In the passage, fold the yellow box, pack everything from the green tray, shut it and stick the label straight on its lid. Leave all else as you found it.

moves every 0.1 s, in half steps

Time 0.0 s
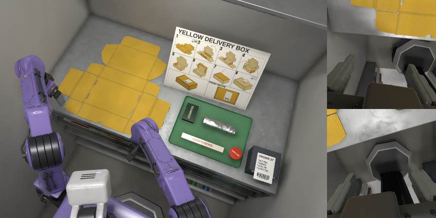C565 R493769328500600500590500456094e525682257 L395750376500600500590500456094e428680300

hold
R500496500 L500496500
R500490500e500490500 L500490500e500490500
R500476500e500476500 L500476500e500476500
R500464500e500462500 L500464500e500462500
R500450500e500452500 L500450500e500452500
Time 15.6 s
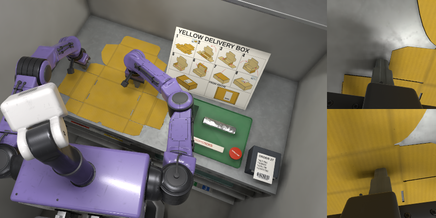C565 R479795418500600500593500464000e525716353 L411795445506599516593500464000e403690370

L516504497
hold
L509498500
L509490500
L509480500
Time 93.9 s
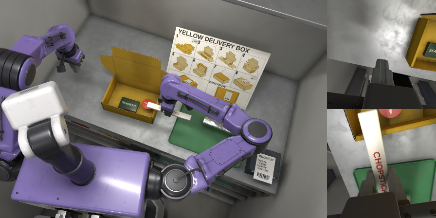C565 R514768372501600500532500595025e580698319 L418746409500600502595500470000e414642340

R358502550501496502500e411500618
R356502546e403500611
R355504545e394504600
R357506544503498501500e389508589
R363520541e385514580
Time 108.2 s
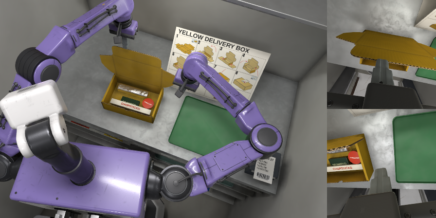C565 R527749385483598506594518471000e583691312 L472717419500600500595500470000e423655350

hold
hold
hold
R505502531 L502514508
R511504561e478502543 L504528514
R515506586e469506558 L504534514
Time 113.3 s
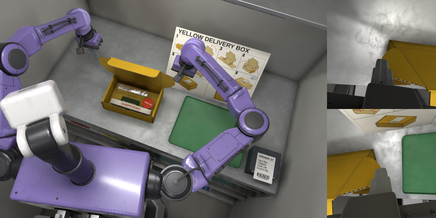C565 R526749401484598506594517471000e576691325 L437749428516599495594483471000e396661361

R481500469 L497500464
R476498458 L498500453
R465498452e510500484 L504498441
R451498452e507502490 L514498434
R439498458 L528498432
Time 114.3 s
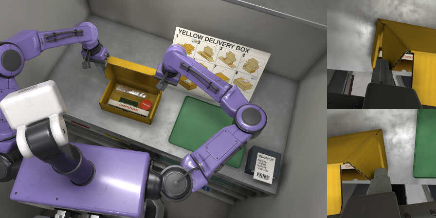C565 R508749390482598497594517471000e574689327 L446749409514598488594483470000e398652355

R476506511 L524508495484502503500
R488506508491498504500
L506504499
hold
hold
R500500500
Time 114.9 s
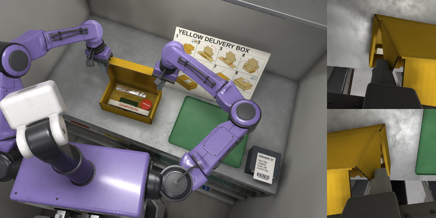C565 R506750391480598491594517471000e570689331 L448750409513598482594483471000e401655357

R500502500498500501500 L501504502496502502500
R499514503488498503500e489514514 L498516505486504504500
R499528507476496509500e476526529 L495530509477504506500
R496540511466494511500 L492542512467506509500
R498546514462494513500 L493548514465506510500
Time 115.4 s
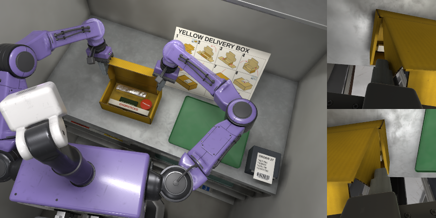C565 R506752391477596484594517471000e568692334 L447752409510596475594483471000e403662361

R498542510471496509500 L494542511471506509500
R499534503 L496534502481504507500
R494524487 L494524487
R490518474500500500500 L493520475
R485520463505500497500 L489524461503500501500
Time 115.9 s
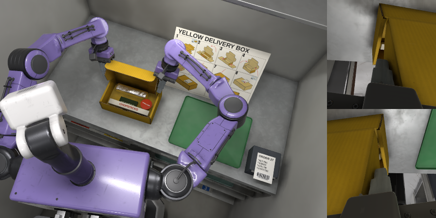C565 R505759391473591469594517470000e564695338 L446759410505592460594482471000e406672366

R484524455510502498500e531508472 L487528453508498498500
R485528452517504494500e537508465 L486530451517496494500
R485530452525504493500e540510462 L486530451525496493500
R484532455529504491500 L487532453529496491500e466442474
R484534461532506492500 L488536459531496490500
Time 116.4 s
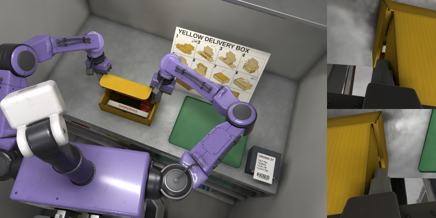C565 R502765382477596481594517471000e570696332 L443765401509596472594483471000e401662361

R487542466532506492500 L490542465531494490500
R488546470530506493500 L490546469531494490500
R494550468527504492500 L487550471527496492500
R498550468523504494500 L483550473523496492500
R499542474 L486538480515498495500
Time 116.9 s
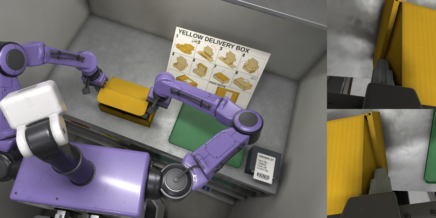C565 R501774376483598501594517470000e575698326 L441774395515598491594483471000e398656358

R499530483 L487516491
R498518492 L473472504
R500510496502500499500 L458430513502502499500
L458416513503514501500
L467422509503528503500
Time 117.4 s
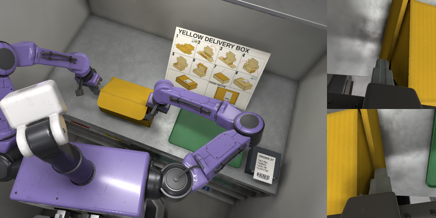C565 R500777374483598506594518470000e576699325 L435768395517598495593483469000e393650354

L478436506506538504500
L489444505506546504500
L495448503507548506500
L502450499507550506540
L509454496507550506540
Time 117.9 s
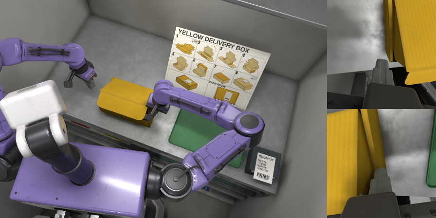C565 R500777374483598506594518470000e576699325 L433757395513599496580487442006e387645349

L516456492506550504540
L524462489506550504540
L528468485508550503540
L535476481509550505512
L539482480509550505500
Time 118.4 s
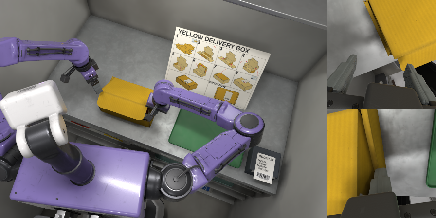C565 R500777374483598506594518470000e576699325 L437749393509600497556493418087e387643346

L541488479507548506500
L543492478506548504500e510502502
L543492478506550504500
L543494478506550504500
L543494478508550503500
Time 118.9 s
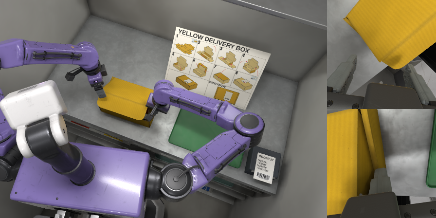C565 R500777374483598506594518470000e576699324 L445747389505600500525499403087e390643346

L543494478508550503500
L544494480509550505500
L544494480509550505500
L544496480509548505500
L545502477506548504500
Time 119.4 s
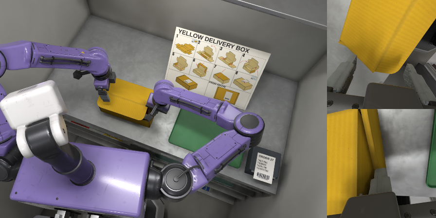C565 R500777374483598506594518470000e576699325 L454746385503600505491505401087e394643346

L546524476505540502500
L545544477503532503500
L534542482503520501500
L520526491
hold
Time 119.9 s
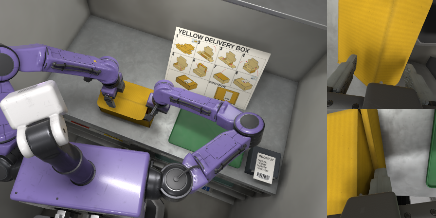C565 R500777374483598506594518470000e576699325 L461752381502600507471507404087e400645349

hold
hold
L501526506500504500500
L503548512500506500500
L504558518e517536532
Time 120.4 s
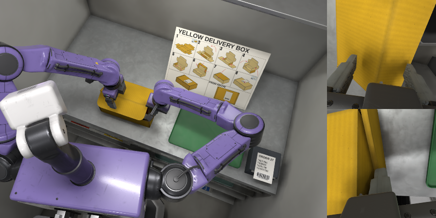C565 R500777374483598506594518470000e576700325 L462756382502600507468507405087e402647350

L506554522
L509546524
L508542527500500500497
L509542529500500500497
L508540527
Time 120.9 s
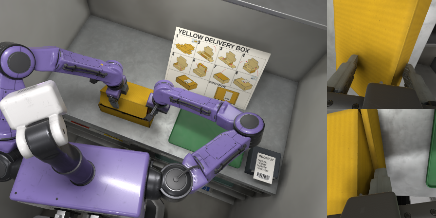C565 R500777374483598506594518470000e576699325 L463765386502600506468506406085e405654356

L507538519502500499500
L504536509
L501538502500500500500
L497542495498500501509
L496540486
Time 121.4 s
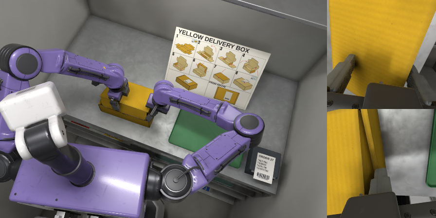C565 R500777373483598506594518470000e576699325 L464771387503600507468508406094e408658358

L493532481
L493526479
L493524481
L495524485
L498524490
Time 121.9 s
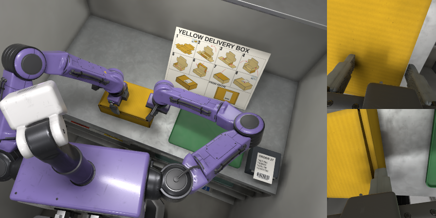C565 R500777373483598506594518471000e576699324 L463776385502600507468507406094e410659358

hold
L498512496
hold
hold
R510466502 L491466500496498502500
R521430503e517476479 L484428503496494502500
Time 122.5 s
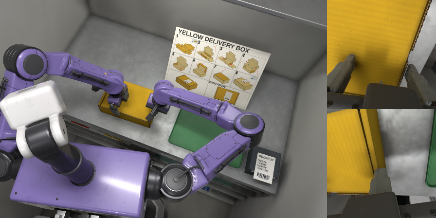C565 R501777373483598505594518471000e576699324 L462777384502600506468506405094e410659358

R549408506e528470456 L476414509497480499500e451452479
R578410506e538474439 L467424511497466499500e456458476
R603428508e541482426 L460446514497456499500e464468479
R620444511 L455460521498450501500e471472480
R628454514 L452470524498450501500
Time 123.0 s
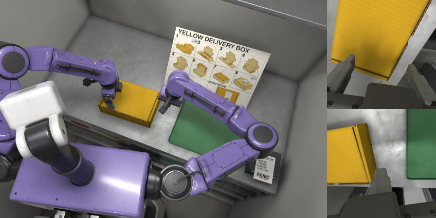C565 R515761375483598506594518470000e583695312 L456763387502600505489505401094e402651354

R622458512 L447474524497448499500
R589470507 L446476522497450499500
R552482503 L444476521497448499500
L445476523497448499500
L446478525498448501500
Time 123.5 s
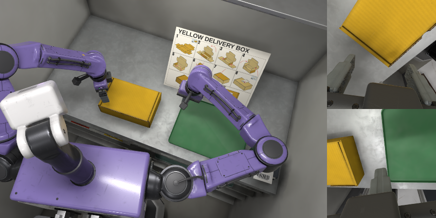C565 R531755376483598505594518470000e586694303 L446759391501600504521504402094e397647351

L446478525498450501500
L447478524498450501500
L446476522499450498500
L446476522499448498500
L445476523497448499500
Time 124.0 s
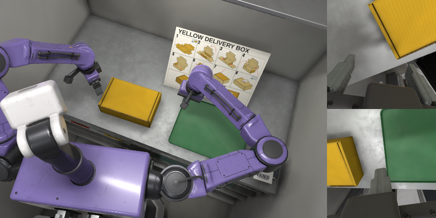C565 R532755376483598505594517470000e586694303 L436754396500600503553502415094e393644347

L445478523497450499500
L447478524498450501500
L446478522498450501500
L446476522498448501500
L446476522499448498500
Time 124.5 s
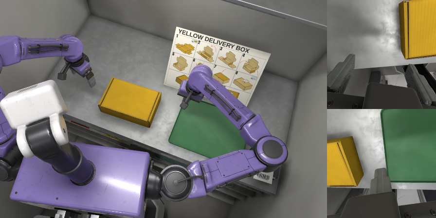C565 R532755376484598505594517470000e586694303 L424749401500600501581501442094e391641345

L446476522499448498500
L449478523497452499500
L462484518498466501500
hold
L491498504500492500500
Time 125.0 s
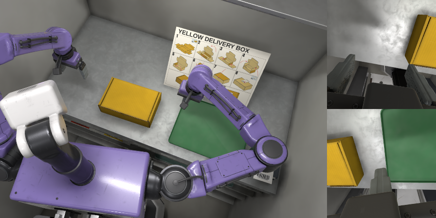C565 R532755376484599505594517470000e586694303 L415746405500600500594500467094e389640343

hold
hold
hold
B496500500
B484500500
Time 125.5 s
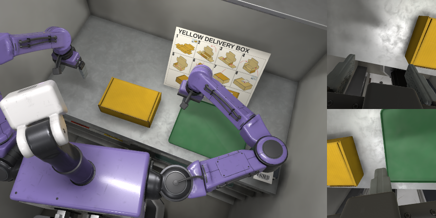C565 R532756376484599505594517470000e586694302 L415746405500600500595500468094e389640343

L500498496 B468500500
B456500500
B453500500
B458500500
B470500500
